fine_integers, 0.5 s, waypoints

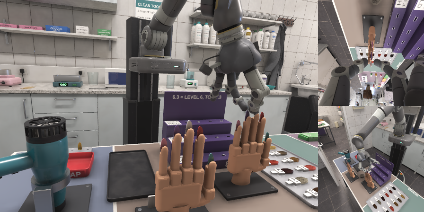R 687 -3 248, 11 40 -91, -97 22 -2, 14, tips 0 -20 176, 30 124 157, 0 18 178, -30 124 157. Camera 998 -436 342, -86 45 -22, 45 89 5
68694,-279,24756,-17341,21657,3450,1428,0,-1986,17564,3034,12436,15734,0,1772,17771,-3034,12423,15724

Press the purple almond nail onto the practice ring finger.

70214,-553,24623,-17355,21686,3473,1413,0,-2004,17560,3034,12528,15633,0,1727,17797,-3034,12461,15688
